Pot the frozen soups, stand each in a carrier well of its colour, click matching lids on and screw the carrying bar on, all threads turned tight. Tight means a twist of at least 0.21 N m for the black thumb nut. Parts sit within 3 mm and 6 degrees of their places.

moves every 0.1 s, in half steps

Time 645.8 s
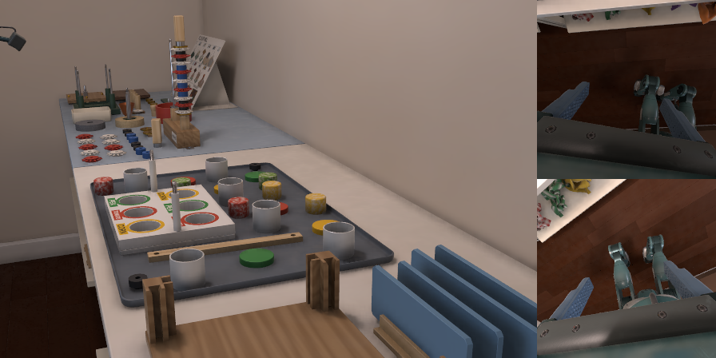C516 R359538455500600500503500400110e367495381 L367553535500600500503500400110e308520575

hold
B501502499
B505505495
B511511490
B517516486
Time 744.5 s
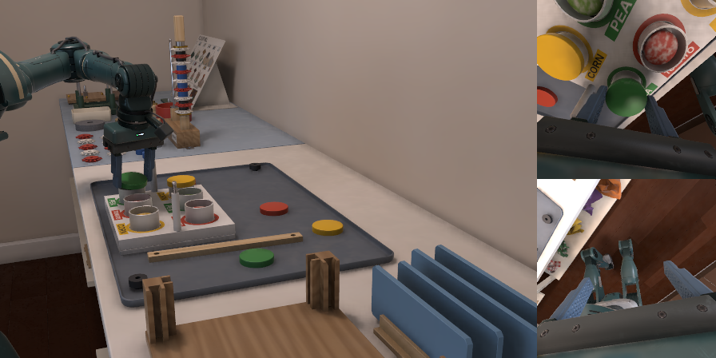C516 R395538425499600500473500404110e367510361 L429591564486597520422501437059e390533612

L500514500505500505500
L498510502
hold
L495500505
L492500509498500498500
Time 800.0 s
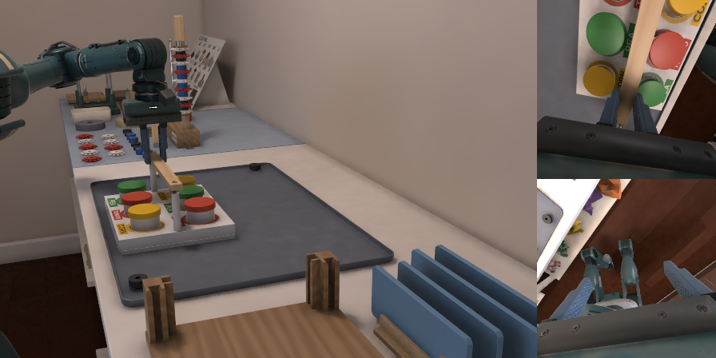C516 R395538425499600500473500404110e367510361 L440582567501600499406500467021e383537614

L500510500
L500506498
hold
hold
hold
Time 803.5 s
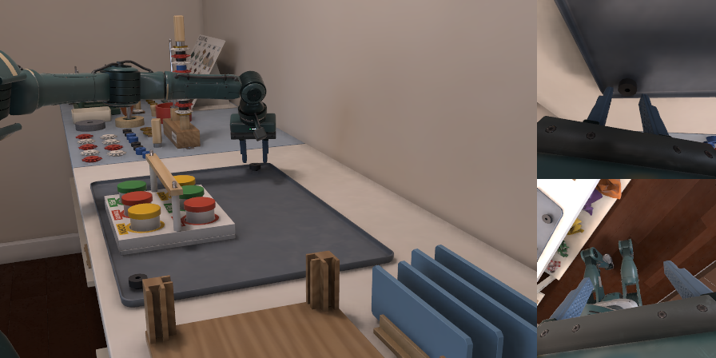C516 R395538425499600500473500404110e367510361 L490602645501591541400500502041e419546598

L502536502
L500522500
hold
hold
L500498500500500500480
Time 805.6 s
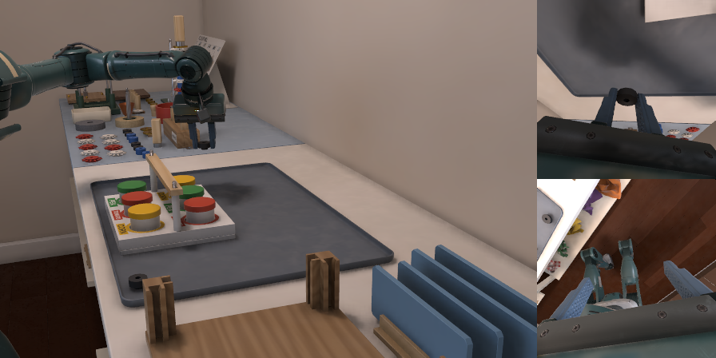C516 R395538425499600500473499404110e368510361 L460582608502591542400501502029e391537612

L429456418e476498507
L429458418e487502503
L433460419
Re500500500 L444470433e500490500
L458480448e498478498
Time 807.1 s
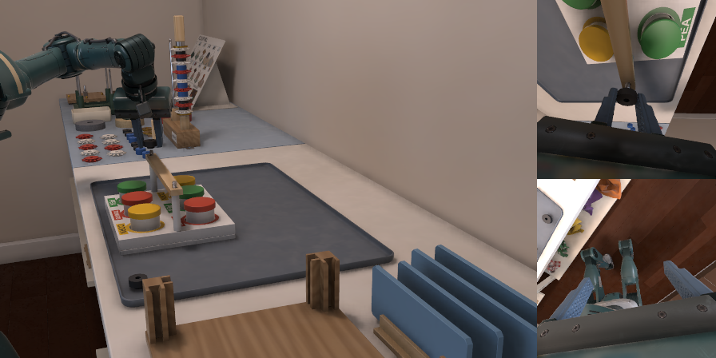C516 R395538425499600500473500404110e368510361 L436575580501591542400500501029e387531613

L500512500
L500510500
L500508500
L500508500
hold
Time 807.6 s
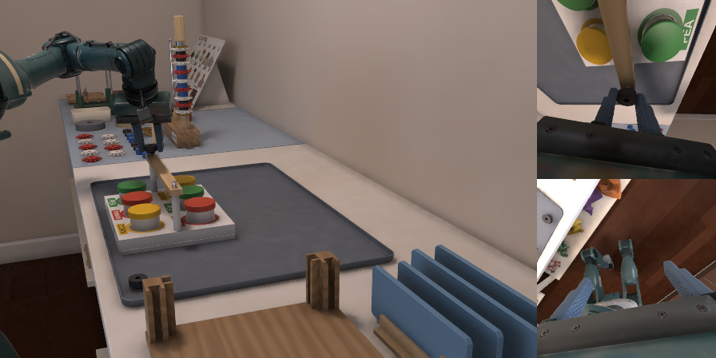C516 R395538425499600500473499404110e368510361 L436577581501591542400500501029e386531613

hold
L500500500
hold
L500500500500500500510
L500500500500500500507
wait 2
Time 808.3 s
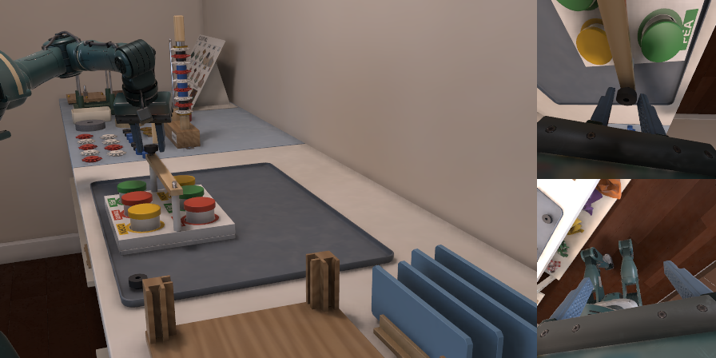C516 R395538425499600500473500404110e368510361 L436577581501591541400500501036e386531613

L500500500498494498500
L500500502495466487500
L500500502491436474500
L500500502490424469500
L500500502490420469500
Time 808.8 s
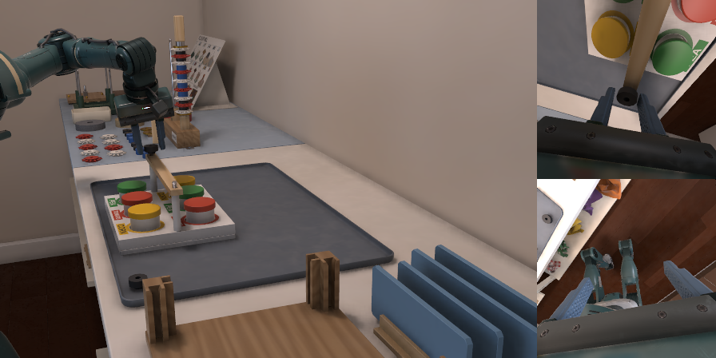C516 R395538425499600500473500404110e368510361 L436577581501593537409516462036e383529613

L500500500490418471500
L500500500489418473500
L502500502489418473500e484496501
L504500503491418476500
L504500501490416478500
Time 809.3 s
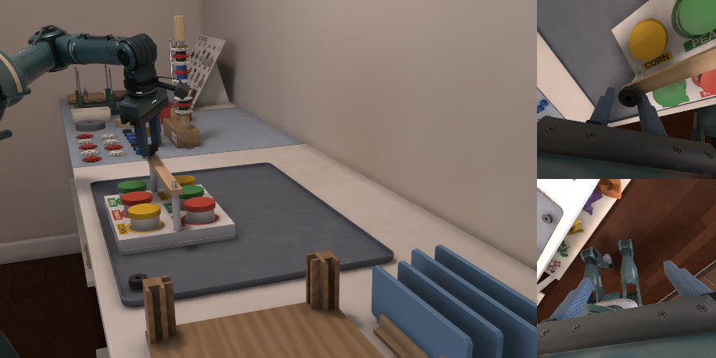C516 R395538425499600500473500404110e367510361 L436577581500596528467526409037e379527614

L504500501490414478500
L504500501490416478500
L504500501492414480500
L504500501491414484500e494504501
L502500500491414486500
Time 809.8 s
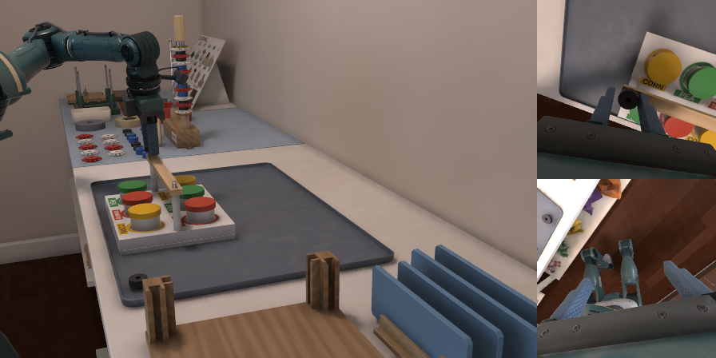C516 R395538425499600500473500404110e368510361 L436578581500598518547516413036e376526614

L500500498491414486500
L498500498490416488500
L498500498490416490500
L500500498489414492500
L500500498491414494500
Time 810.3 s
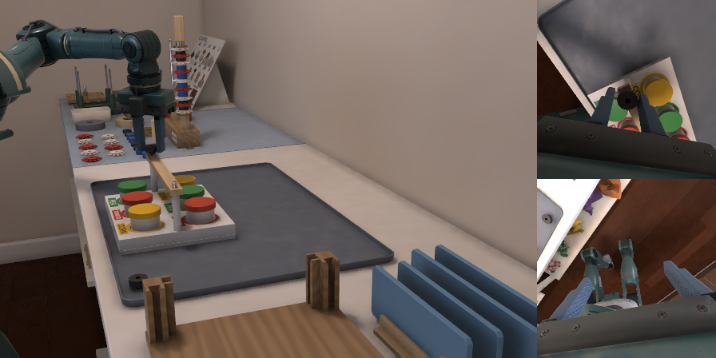C516 R395538425499600500473499404110e368510361 L436578580500600509597502474036e372524614

L501500496491414496500e494502501
L501500496491414496500
L500500498490420498485
L498500500494450499500
L500500500498482500500
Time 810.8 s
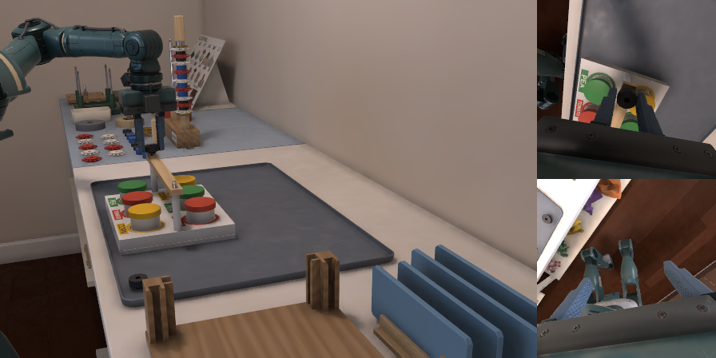C516 R395538425499600500473500404110e367510361 L437578579501600501590499543028e370523613

hold
L498500500500508500500
L498500500500550500500
L498500500500594500500
L498500500500614500500
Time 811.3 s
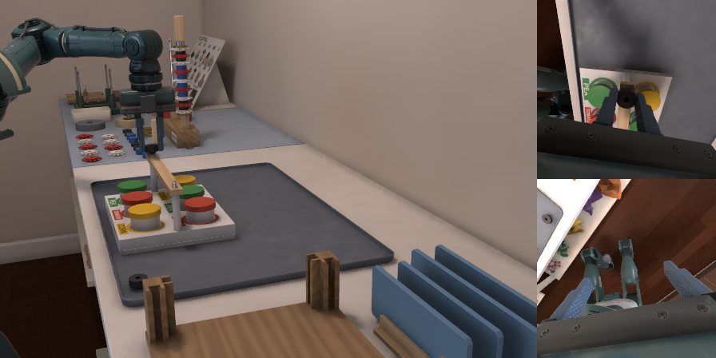C516 R395538425499600500473500404110e368510361 L436578579501600500599499510027e370523613

L498500500500618500500e502512502
L498500500500618500500
L498500500500618500500
L498500500500618500500
L498500500500618500500e502512502
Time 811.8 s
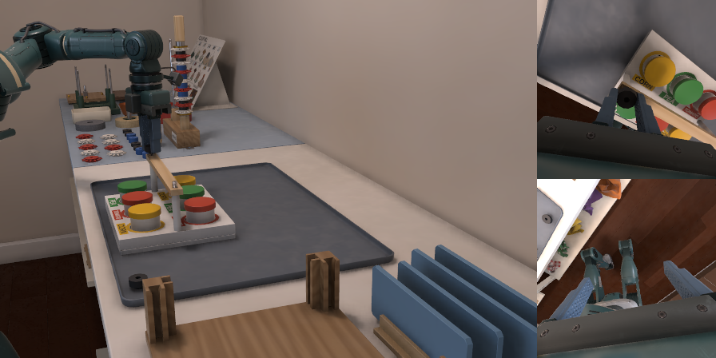C516 R395538425499600500473500404110e368510361 L436578579500600500554500416027e371525614

L498500500500618500500
L498500500500618498500
L498500500500618498500
L498500500500618500500
L500500498500618500500e506512501
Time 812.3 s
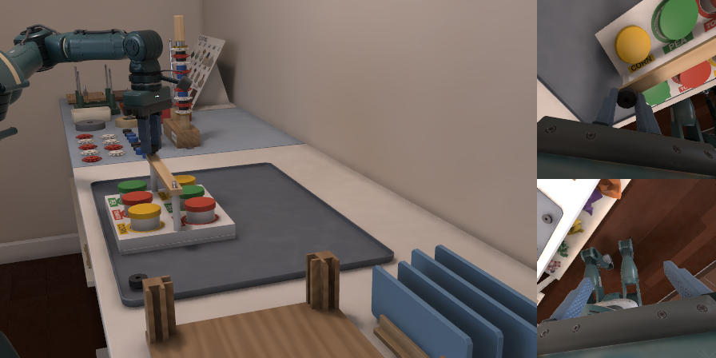C516 R395538425499600500473499404110e368510361 L436578580500600500449501414027e371527614

L498500498500618500500
L498500498500620500500
L498500498500618500500
L498500498500616500500
L498500498500616500500e500508502
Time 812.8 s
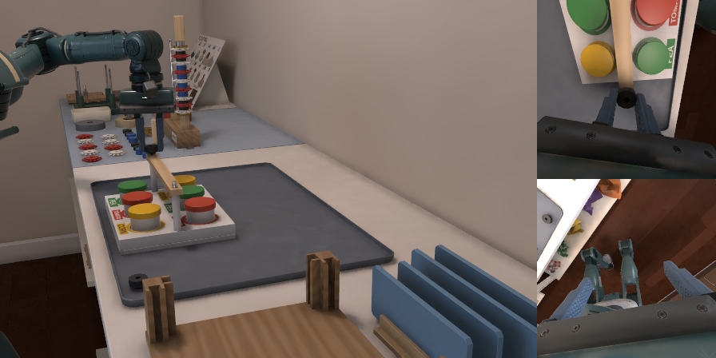C516 R395538425499600500473499404110e368510361 L436578580500600501400500507027e371528614

L498500498500616500500
L498500498500618500500
L498500498500618500500e500510502
L498500498500616500500
L498500498500616500500
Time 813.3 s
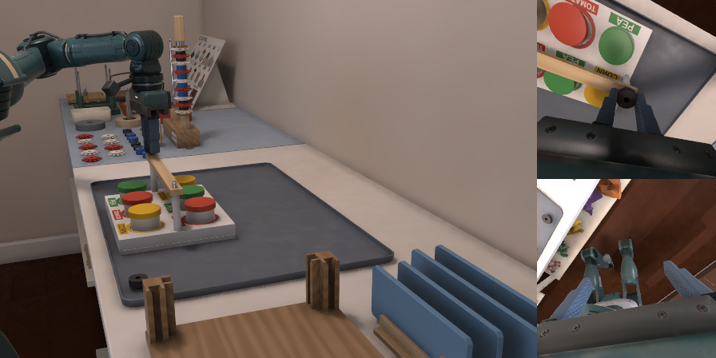C516 R395538425499600500473499404110e367510361 L437578579500600501462499592027e372531615

L498500498500612500500
L498500498500578500500
L498500498500542500500
L498500500500524500500
L498500500500522500500
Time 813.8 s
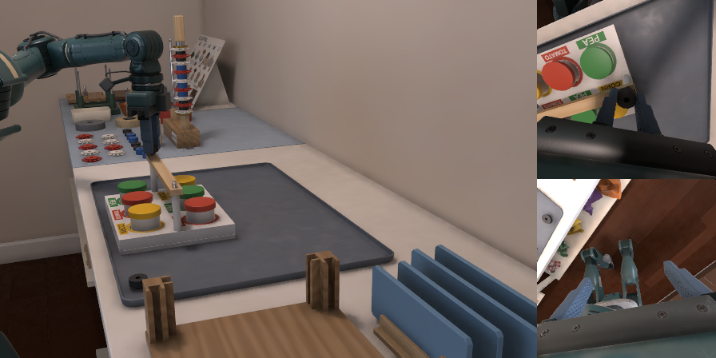C516 R395538425499600500473499404110e368510361 L437578579500600501523499597027e372531615

L498500500500522500500
L498500500500520500500
L496500499500520500500e502524502
L498498500500518500500e509552504
Re500504500 L498498500500512500500e514560501
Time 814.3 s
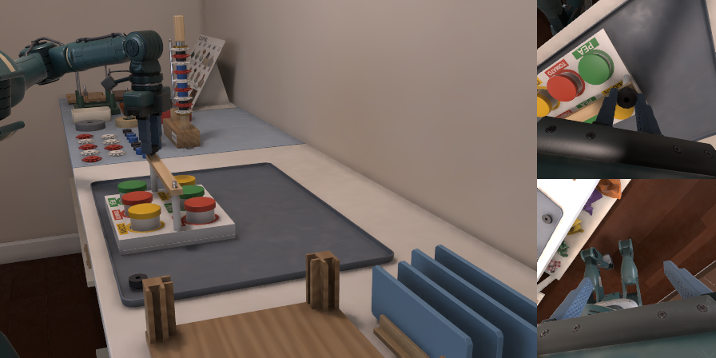C516 R395538425499600500473500404110e368510361 L437578579500600501542499591027e373536615

L498496500500506500500e511546498
Le504522499
hold
hold
hold
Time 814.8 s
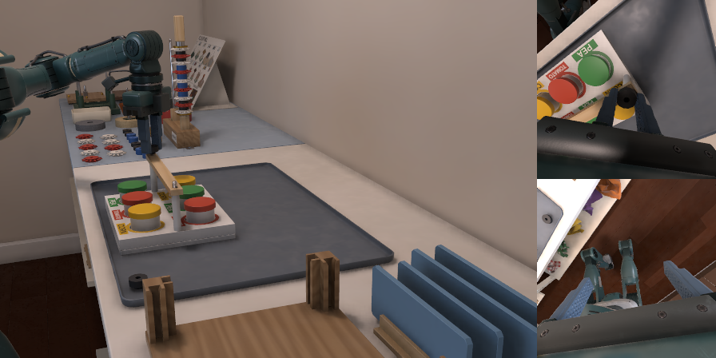C516 R395538425499600500473499404110e368510361 L437578579500600500544500590027e374542615

hold
L498496500500500500510
L498496500500500500509
hold
hold
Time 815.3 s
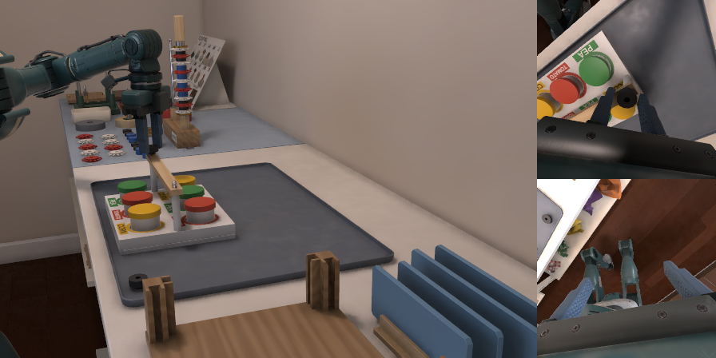C516 R395538425499600500473500404110e368510361 L436578579500600500545500590036e374542615

L500500500500482500500
L500500500500438500500
L500500500500402500500
L500500500500392500500e500502500
L500500500502390500500
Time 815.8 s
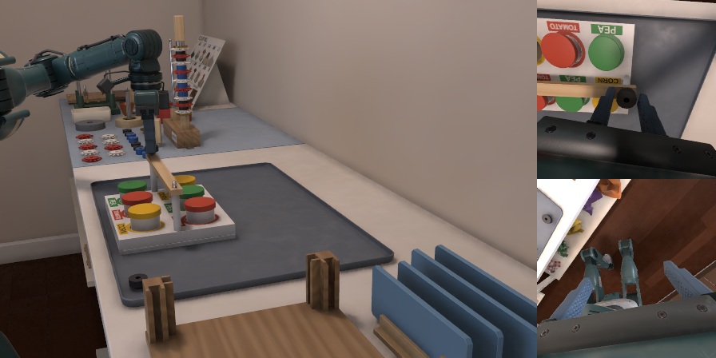C516 R395538425499600500473500404110e368510361 L436578579500600500474500597036e374542615

L500498500502390500500
L500498500500388498500
L500500500500388498500e500502498
L498500502500388500500
L500500500500388500500
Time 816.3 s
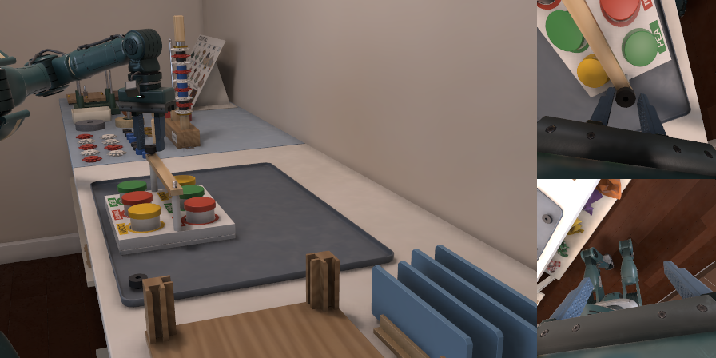C516 R395538425499600500473499404110e368510361 L436578579500600501403500525036e374541615

L500500500500388500500
L500500500500388498500e498500500
L500500500500390498500
L500500500500390500500
L500500500498388500500e500502498
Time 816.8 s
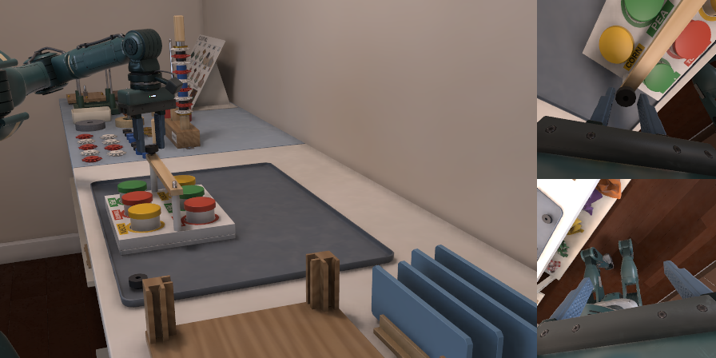C516 R395538425499600500473500404110e368510361 L436578579500600501430501428036e374540615

L500500500500390500500
L500500500500390500500
L500500500500390498500
L500500500500388498500e498502498
L500500500500390500500
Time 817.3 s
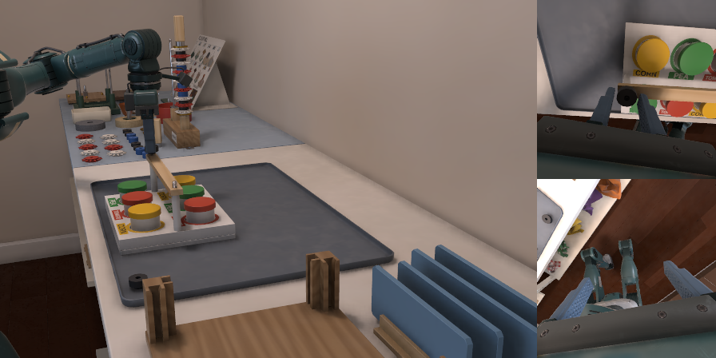C516 R395538425499600500473500404110e368510361 L436578579500600501527501404036e374540615

L500500500498388500500
L500500500500388498500
L500500500500388498500e500500500
L500500498498390500500
L500500500498388500500
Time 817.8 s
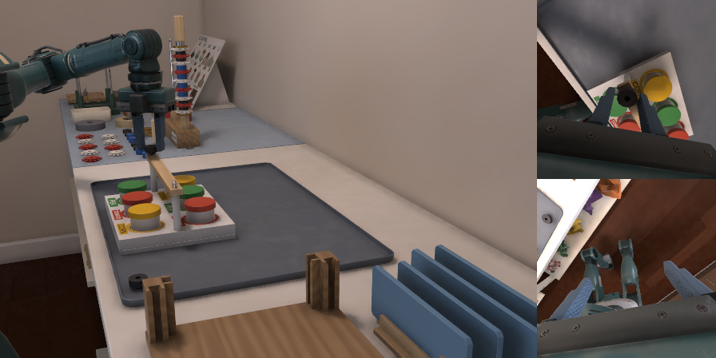C516 R395538425499600500473500404110e368511361 L436578579500600501597500477036e373539615

Re500500498 L500500500500390500500e500502500
L500500500500390498500
L500500500500388498500
L500500500500406500483
L500500500500450500500
